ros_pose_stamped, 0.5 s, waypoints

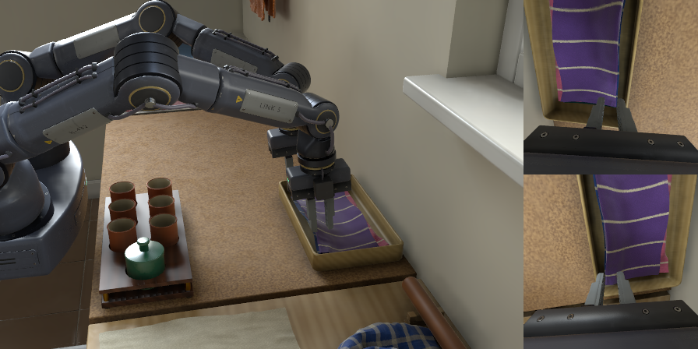R 642 -226 74, 9 0 -100, 100 0 9, 20. L 641 -41 74, 9 0 -100, -100 0 -9, 20. Base. Camera 366 -1169 676, 15 88 -45, 98 -18 -1
right_pose: {position: {x: 0.6418, y: -0.2257, z: 0.0743}, orientation: {x: 0.705, y: 0.708, z: 0.033, w: 0.031}}
right_gripper: {position: 0.0200}
left_pose: {position: {x: 0.6407, y: -0.0413, z: 0.0741}, orientation: {x: -0.708, y: 0.705, z: -0.033, w: 0.032}}
left_gripper: {position: 0.0200}
base: {forward: 0.0000, left: 0.0000, turn_left: 0.000}

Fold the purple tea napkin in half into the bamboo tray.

right_pose: {position: {x: 0.6286, y: -0.2258, z: 0.1058}, orientation: {x: 0.705, y: 0.709, z: 0.011, w: 0.007}}
right_gripper: {position: 0.0405}
left_pose: {position: {x: 0.6277, y: -0.0414, z: 0.1056}, orientation: {x: -0.709, y: 0.705, z: -0.010, w: 0.010}}
left_gripper: {position: 0.0403}
base: {forward: 0.0000, left: 0.0002, turn_left: 0.000}
